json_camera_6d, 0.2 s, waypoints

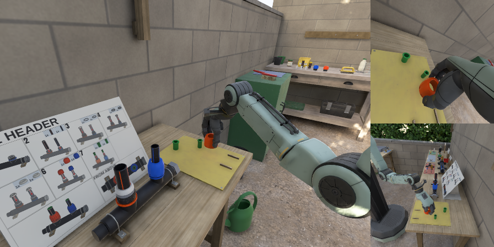R 109 64 792, -2 90 44, -27 -43 86, 52, tips 20 18 149, 30 90 150, 8 90 150, -13 49 71. Base. Camera 475, 2 -90 -43
{"arm": {"position": [0.109, 0.064, 0.792], "rotation": [-0.964, 0.100, -0.247, -0.266, -0.426, 0.865], "gripper": 0.052, "thumb": [0.020, 0.018, 0.149], "index": [0.030, 0.090, 0.150], "middle": [0.008, 0.090, 0.150], "ring": [-0.013, 0.049, 0.071]}, "base": [0.000, 0.000, 0.000]}

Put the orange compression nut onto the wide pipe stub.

{"arm": {"position": [0.087, 0.042, 0.754], "rotation": [-0.910, 0.162, -0.381, -0.414, -0.395, 0.820], "gripper": 0.038, "thumb": [0.020, 0.033, 0.147], "index": [0.030, 0.084, 0.149], "middle": [0.008, 0.082, 0.148], "ring": [-0.013, 0.050, 0.068]}, "base": [0.000, 0.000, 0.000]}
